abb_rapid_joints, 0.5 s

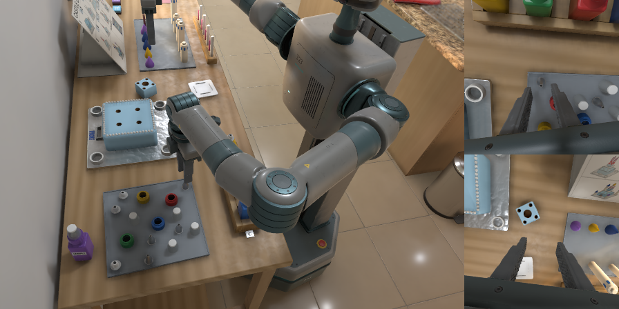R joints 124 79 -104 112 -76 105 -130, 458 -498 1068, 0 0 -100, -26 -96 0, 56. L joints 97 21 -96 108 95 -85 -94, 540 32 930, 0 0 -100, 0 100 0, 36. Torso joints 657. Base. Camera 768 632 1767, -35 -55 -75, -89 45 9
T_ROB_R: MoveAbsJ [124.4,78.7,-104.1,112.4,-76.5,105.3,-130.0], vmax, fine, tool0;
T_ROB_R: g_MoveTo 56.2;
T_ROB_L: MoveAbsJ [96.8,21.3,-95.8,107.5,94.9,-85.1,-94.3], vmax, fine, tool0;
T_ROB_L: g_MoveTo 36.5;
Set_torso [656.8];
Set_base [0.0,0.0,0.0];

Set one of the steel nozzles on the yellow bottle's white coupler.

T_ROB_L: MoveAbsJ [92.1,21.0,-97.9,107.7,89.5,-82.4,-103.1], vmax, fine, tool0;
T_ROB_L: g_MoveTo 33.5;
